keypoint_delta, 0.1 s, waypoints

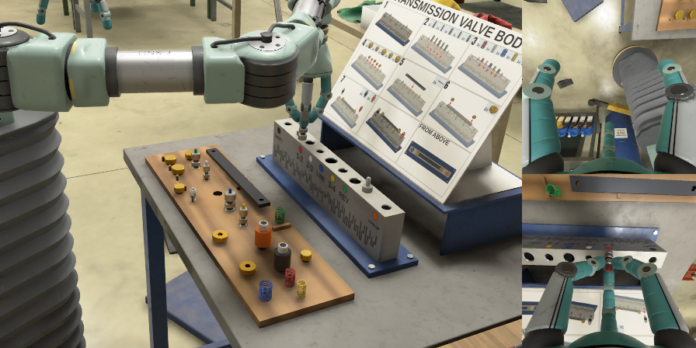R 101 485 1136, -1 100 0, 6 0 100, 12, tips 0 -15 146, 11 7 146, -12 7 146. L -369 364 1354, 0 100 0, 79 0 -61, 142, tips 0 82 147, 71 -41 147, -71 -41 147. Base. Camera 644, 2 48 88, 100 -4 0

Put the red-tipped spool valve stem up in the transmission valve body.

R513503505501500513500500490t500509496i488493493m512493493 L500500500499500500499500500 B500500501
